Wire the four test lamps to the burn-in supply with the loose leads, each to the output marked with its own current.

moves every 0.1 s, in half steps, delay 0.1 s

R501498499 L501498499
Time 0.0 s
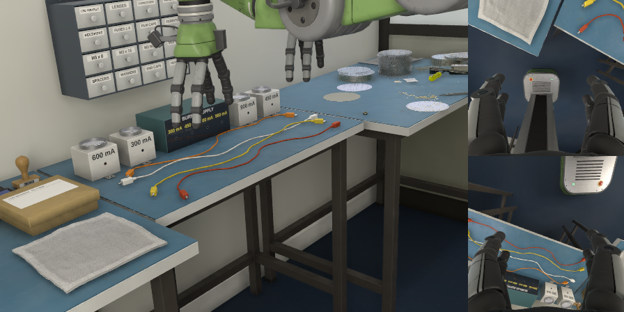C520 R537558555500600500466500406126t518426647i518574647m482574647r482426647e580514493 L484558482500600500534500594126t518574647i518426647m482426647r482574647e530511422

hold
Re497514503 L501500496e499498501
L501500496
hold
R501498496
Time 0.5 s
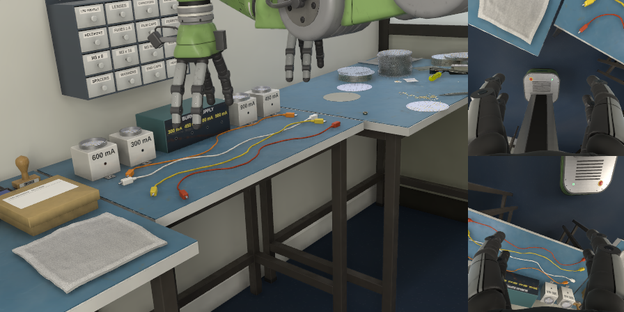C520 R537558555500600500466500406126t518426647i518574647m482574647r482426647e580515494 L484559482500600500534500594126t518574647i518426647m482426647r482574647e530510422

hold
hold
hold
B502498498
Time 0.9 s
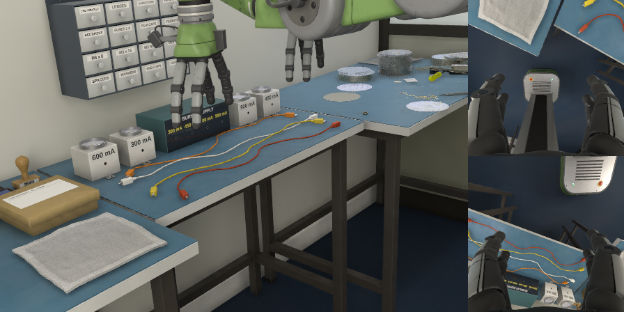C520 R537558555500600500466500406126t518426647i518574647m482574647r482426647e580515493 L484558482500600500534500594126t518574647i518426647m482426647r482574647e530510422

B507492494
B514484489
B521477483
B527470477
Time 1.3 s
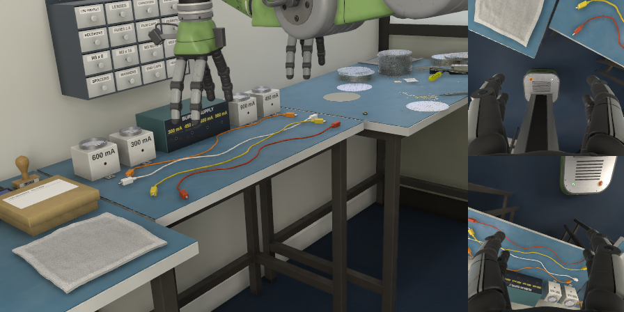C520 R538557562500600501463501407126t518426647i518574647m482574647r482426647e579515501 L483558491500600500537500593126t518574647i518426647m482426647r482574647e527510431

B532464473
B536458470
B539454466
B542451464
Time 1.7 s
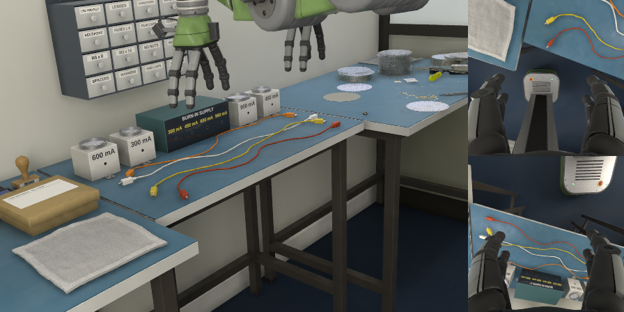C520 R542558589500600500455500411126t518426647i518574647m482574647r482426647e577515523 L480559523500600500545500589126t518574647i518426647m482426647r482574647e519510458

B544449462
B545447461
B545447460
B545448461
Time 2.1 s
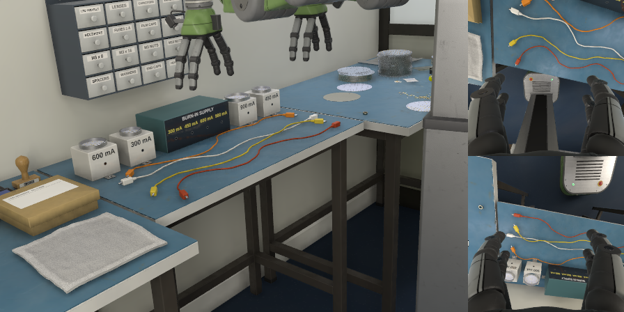C520 R550558621500600500445500417126t518426647i518574647m482574647r482426647e578515551 L482559563500600500555500583126t518574647i518426647m482426647r482574647e513510493

B543451463
B540454466
B536458470
B532463473
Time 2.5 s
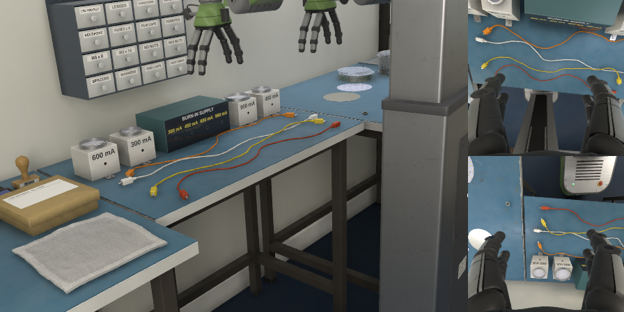C520 R561559649500600500437500423126t518426647i518574647m482574647r482426647e582515576 L487559598500600499563501577126t518574647i518426647m482426647r482574647e510510525

B527470477
B521477482
B514483487
B508490493
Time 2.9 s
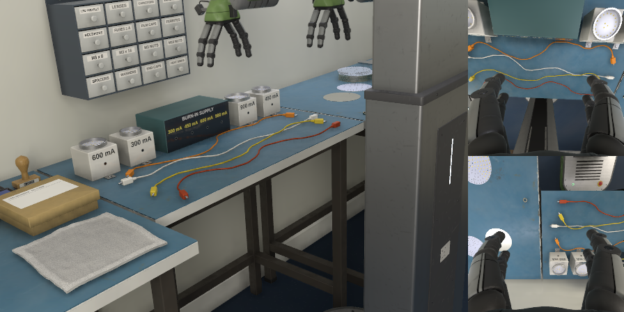C520 R568559664500600500432500426126t518426647i518574647m482574647r482426647e585515589 L492559617500600499568501574126t518574647i518426647m482426647r482574647e511510543

hold
hold
hold
hold
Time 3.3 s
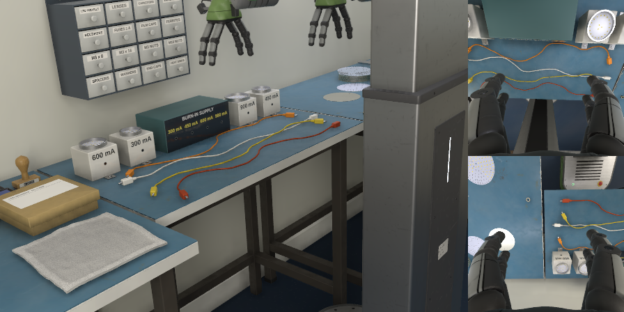C520 R569558663500600500432500427126t518426647i518574647m482574647r482426647e585515591 L492558617500600500568500573126t518574647i518426647m482426647r482574647e511510544

hold
hold
hold
hold
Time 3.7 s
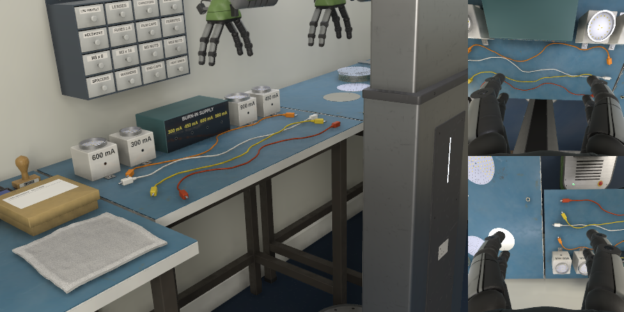C520 R569558664500600500432500427126t518426647i518574647m482574647r482426647e585515591 L492559618500600499568500573126t518574647i518426647m482426647r482574647e511510545

hold
hold
hold
hold
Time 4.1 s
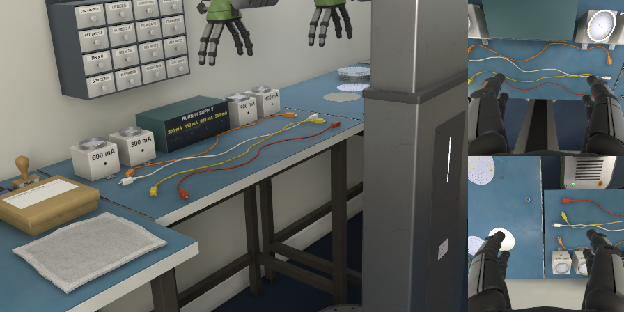C520 R569558664500600500432500427126t518426647i518574647m482574647r482426647e585515591 L492558618500600500568500573126t518574647i518426647m482426647r482574647e511510545

hold
hold
hold
R500500496500502500500t500504500i500496500m500496500r500504500 L497500492500492500500t500495500i500505500m500505500r500495500
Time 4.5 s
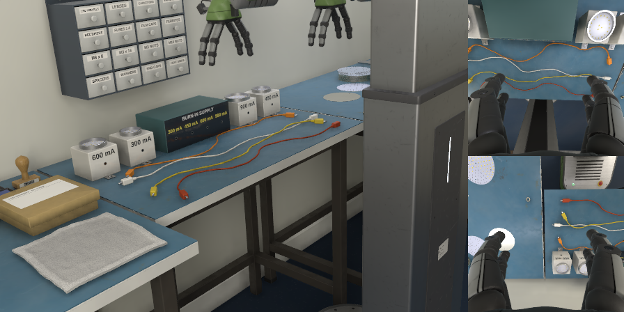C520 R569558664500600500432500427126t518426647i518574647m482574647r482426647e585515591 L492559618500600500568500573126t518574647i518426647m482426647r482574647e511510545

R500500496500504500500t500510500i500490500m500490500r500510500 L494504489500484500500t500490500i500510500m500510500r500490500
R497504497500506500500t500512500i500488500m500488500r500512500 L486510481500468500500t500488500i500512500m500512500r500488500
R495508496500510500500t500510500i500489500m500489500r500511500 L478514474500454500500t500490500i500511500m500511500r500489500
R493512495500514500500t500507500i500489500m500489500r500511500 L470518466500436500500t500493500i500511500m500511500r500489500
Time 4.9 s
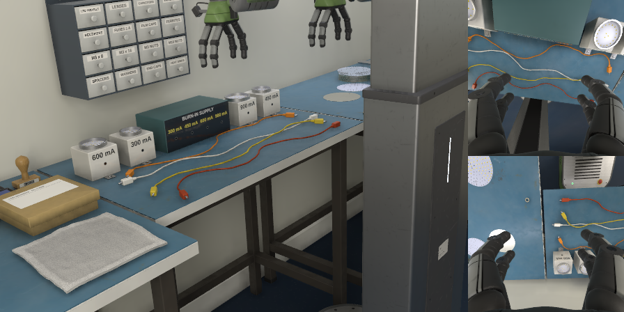C520 R568560664500600500429500430107t518438647i518561647m482561647r482439647e585516591 L489560615500600500550500587107t518561647i518439647m482439647r482561647e510513542

R493514495502518501500t500505500i500489500m500489500r500511500 L464524460500422500500t500495500i500511500m500511500r500489500
R491516494502522501500t500505500i500489500m500489500r500511500 L462528456500412500500t500495500i500511500m500511500r500489500
R490520492500526500500t500506500i500489500m500489500r500511500 L460528454500408500500t500494500i500511500m500511500r500489500
R490524494500528500500t500507500i500489500m500489500r500511500 L460528454500408500500t500493500i500511500m500511500r500489500
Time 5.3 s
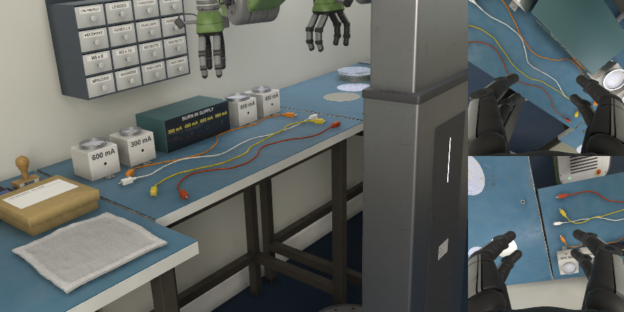C520 R567563663500600500418500442087t518445647i518549647m482549647r482451647e585517590 L481566606501600500490500600087t518555647i518451647m482451647r482549647e509519536

R488528493500532500500t500508500i500489500m500489500r500511500 L459528453500406500500t500492500i500511500m500511500r500489500
R486530492500536500500t500509500i500489500m500489500r500511500 L458528455499406502500t500491500i500512500m500512500r500488500
R484534491500540500500t500509500i500488500m500488500r500512500 L460528454499408502500t500491500i500512500m500512500r500488500
R483534493502542501500t500509500i500488500m500488500r500512500 L460528454500408500500t500491500i500512500m500512500r500488500
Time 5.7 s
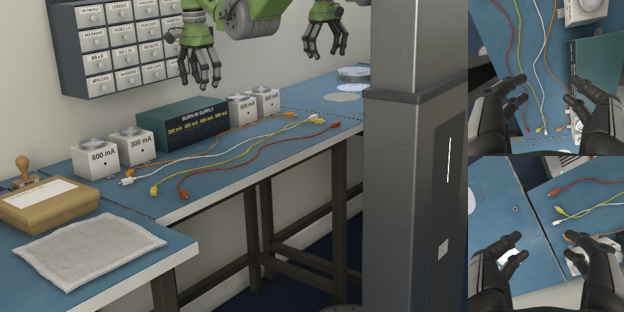C520 R564570662500600500406500466064t518456647i518536647m482536647r482464647e585518589 L472572597500600500429500570063t518544647i518465647m482465647r482535647e508526530

R483536493502542501500t500509500i500487500m500487500r500513500 L460528454500408500500t500491500i500512500m500512500r500488500
R484536491500542500500t500512500i500487500m500487500r500513500 L460528456500408500500t500488500i500513500m500513500r500487500
R484536491500544500500t500512499i500494499m500494499r500506499 L460528456500406500500t500488500i500506500m500506500r500494500
R484536491500544500500t500513499i500495499m500495499r500505499 L460528456500406500500t500487500i500505500m500505500r500495500
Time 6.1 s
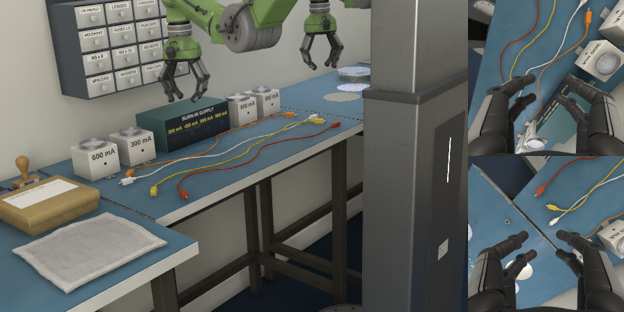C520 R560578661500600500400500497037t518469647i518522647m482522647r482478647e585520588 L463579587500600501400500509037t518531647i518478647m482478647r482522647e508531526

R484536491502542501500t500507499 L460528456498408499500t500494499i500502499m500502499r500498499
R483536493502542501500t500505499i500489497m500489497r500511497 L458528455497408501500t500494498i500512497m500512497r500488497
R484536491500542500500t500501500i500499500m500499500r500501500 L459528453499406502500t500497500i500501500m500501500r500499500
R486536492500542500500t500503501 L460528454500406500500t500497500i500504499m500504499r500496499
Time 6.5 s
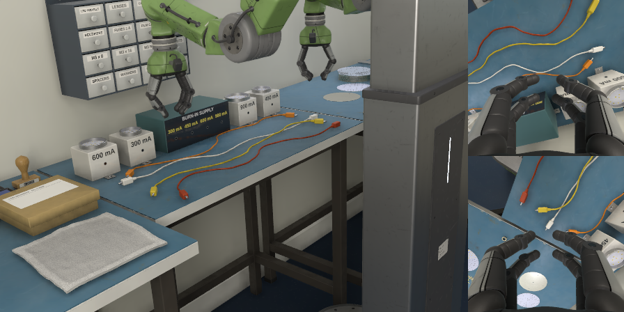C520 R556586660500600500404500529022t518477646i518515645m482515645r482485645e584521588 L454585578500600500418500443021t518522646i518485645m482485645r482515645e507535523

R486534492502542501500t500503501 L462526456500406500500t500490498i500511496m500511496r500489496
R486532492502538501500t500502500i500501500m500501500r500499500 L460528454499408502500t500498501i500497501m500497501r500503501
R487528495500534500500t500508497i500488496m500488496r500512496 L460528454499408502500t500500501
R489526496500530500500t500501500i500500501m500500501r500500501 L460528454500406500500
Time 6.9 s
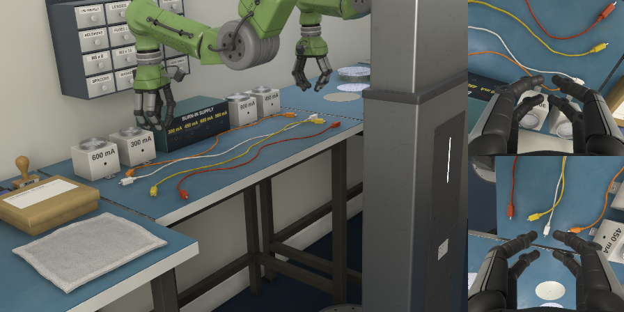C520 R553594658500600500416501555020t518481646i518517645m482517645r482483645e584522588 L446591568500600500472500404017t518518647i518485646m482485646r482515646e506537520

R489522496502526501500t500500501 L460526456500406500500
R491518494502522501500 L462526456500410500500
R493516495499520502500 L464524460499416502500
R495512496500516500500 L469520466499428502500
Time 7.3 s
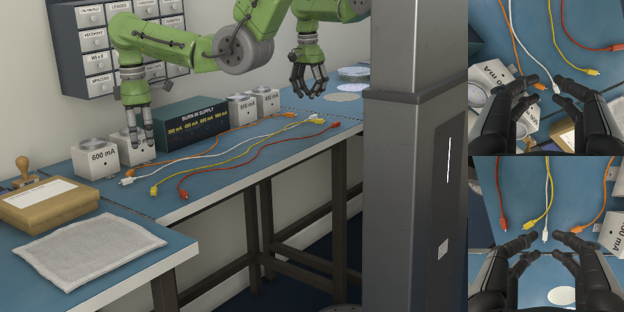C520 R551598658500600500427500569021t518481647i518518647m482518647r482482647e583523589 L437597560500600500538500407022t518519647i518481647m482481647r482519647e503539519

R497508497500512500500i500501500m500501500r500499500 L476516473500444500500
R499506497500508500500 L486510481500462500500
L493506486499476502500
R500500500502502501500
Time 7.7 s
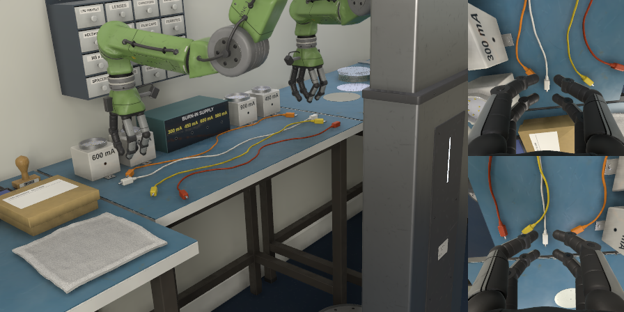C520 R550600657500600500432500573022t518481647i518519647m482519647r482481647e583523589 L433600555500600500565500424022t518519647i518481647m482481647r482519647e501539519

hold
L500498500500500500500
hold
hold
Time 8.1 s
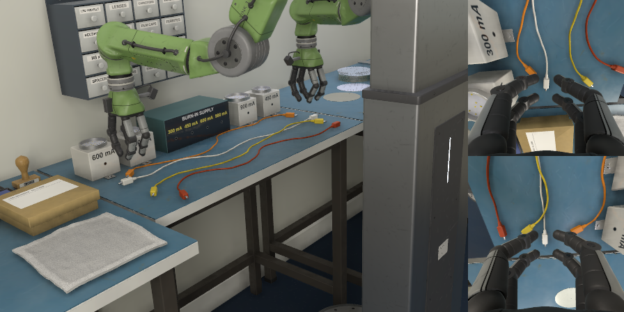C520 R550600658500600500432500574022t518481647i518519647m482519647r482481647e583523589 L433600555500600500566500425022t518519647i518481647m482481647r482519647e501539519

L503500499
hold
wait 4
R503498497 L501498498
hold
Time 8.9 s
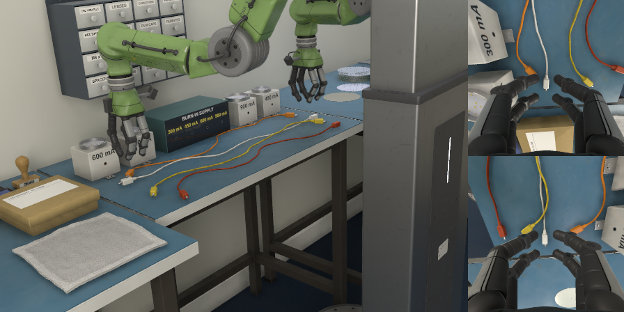C520 R550600657500600500432500573022t518481647i518519647m482519647r482481647e583523589 L433600555500600500566500424022t518519647i518481647m482481647r482519647e501539519

hold
L503498499
hold
R500500500
R500506500500506500500 L501506498
R500514500500514500500 L503516499
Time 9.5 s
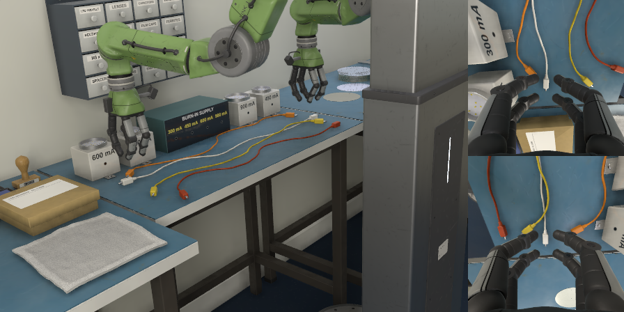C520 R550600657500600500433500574022t518481647i518519647m482519647r482481647e583523589 L433600555500600500566500424022t518519647i518481647m482481647r482519647e501539519

R499524502500524500500 L503532499500502500500
R499534502500530500500 L503544499
R499540502500526500500 L503546499502504501500
R499544502499520502500 L503540499
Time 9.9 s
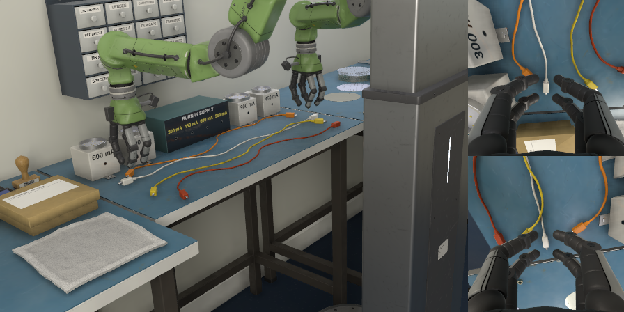C520 R550606658500600500447500585022t518481647i518519647m482519647r482481647e582525591 L433608555500600500565500424022t518519647i518481647m482481647r482519647e501540519

R499538502499512502500 L502532501
R501532498 L503526499
R501526498 L503520499
R501520498 L501514498
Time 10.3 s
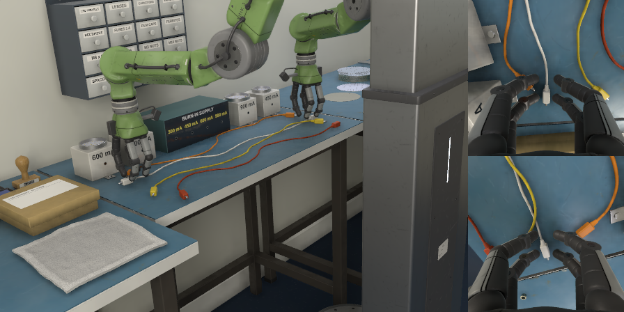C520 R550614658500600499453501588022t518481647i518519647m482519647r482481647e581527593 L434615555500600500564500423022t518519647i518481647m482481647r482519647e501540519

R503510499 L500508500
hold
hold
hold
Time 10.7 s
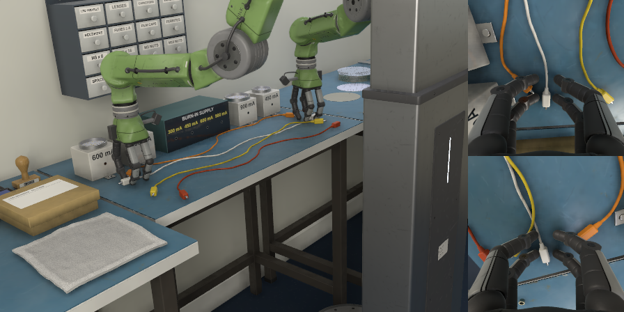C520 R549615659499600500453500588022t518481647i518519647m482519647r482481647e581527593 L433616555500600501564501423022t518519647i518481647m482481647r482519647e501540519

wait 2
Rm500501500
Lm500499500
hold
Ri500501500r500500499
Rt500503500i500497500m500498500r500503500 Lt500497500i500503500m500503500r500497500
Rt500506500i500495500m500495500r500505500 Lt500494500i500505500m500505500r500495500
Ri500495500 Li500506500m500505500
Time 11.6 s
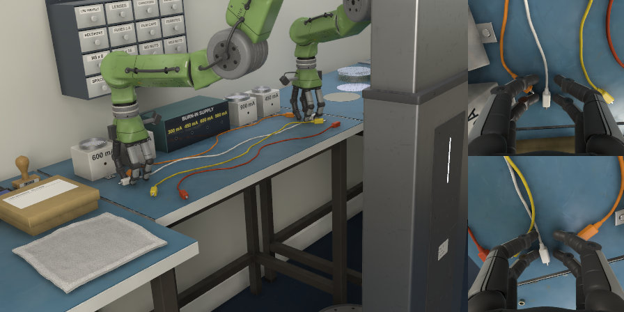C520 R549616659499600500453500588021t518482647i518519647m482519646r482482646e581527593 L433616555500600500564500423021t518519647i518482647m482482647r482519647e501540519

Rt500506500i500494500m500495500r500505500 Lt500493500i500506500m500505500r500494500
Rt500506500i500494500m500495500r500506500 Lt500493499i500506500m500505500r500495500
Rt500506500i500493500m500495500r500505500 Lt500492499i500506500m500505500r500495500
Rt500506499i500493499m500500499r500501499 Lt500493499i500506500m500501500r500499500
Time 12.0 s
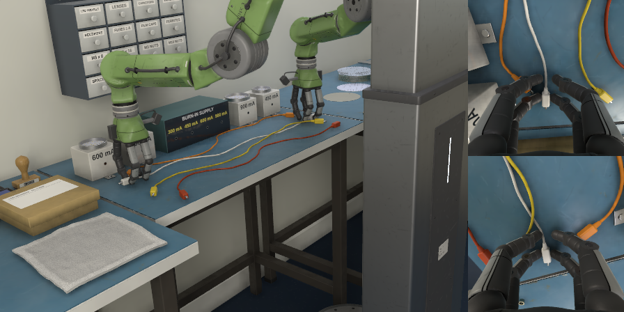C520 R549615659499600500453500588011t518489647i518516648m482514647r482486647e581527593 L434616555500600500564500423009t518514647i518489647m482487647r482514647e500540519

Rt500507499i500492499m500500499 Lt500494499i500506499
Rt500507499i500492499r500500499 Lt500495500r500499499
Lt500495500i500506499
Rt500505500i500493499 Lt500494500
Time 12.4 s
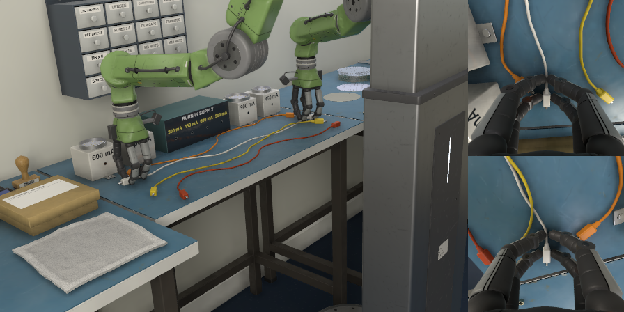C520 R549615659499600500453499588000t519496647i518511648m482515647r482486646e581527593 L433616555500600500564500423000t518507647i518493647m482487647r482515647e501540519

R503506493i500492499 Lt500493499i500507499
Lt500493497i500509496m500508497r500493498
R503506493499500497500i500491498 Lt500484491i500522488m500521490r500479491
Ri500490498 Lt500476485i500533478m500532482r500468483
